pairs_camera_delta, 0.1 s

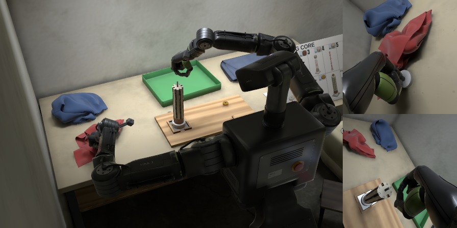R 41 -156 1682, 5 79 62, -83 -32 47, 0, tips 17 38 105, 20 49 106, 7 44 65, -10 42 58, -22 41 53. L -284 154 1701, -2 81 59, 57 49 -65, 0, tips 21 -44 80, 17 -48 125, 6 -44 74, -10 -40 66, -23 -39 59. Base. Camera 1180, -4 -79 -62

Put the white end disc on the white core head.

R: position x=+0 y=+0 z=+0 thumb thumb_x=+0 thumb_y=-2 thumb_z=+1 index index_x=+0 index_y=+2 index_z=+1 middle middle_x=+0 middle_y=+0 middle_z=-2 ring ring_x=+0 ring_y=+1 ring_z=-2 little little_x=+0 little_y=+0 little_z=+0 | L: position x=+3 y=+1 z=+1 rotation rx=-0.1 ry=+0.1 rz=-0.1 thumb thumb_x=+1 thumb_y=+0 thumb_z=+0 index index_x=-1 index_y=-4 index_z=+1 middle middle_x=+0 middle_y=+0 middle_z=+0 ring ring_x=+0 ring_y=+0 ring_z=+0 little little_x=+0 little_y=+0 little_z=+0 | base forward=+0 left=+0 turn_left=+0.0
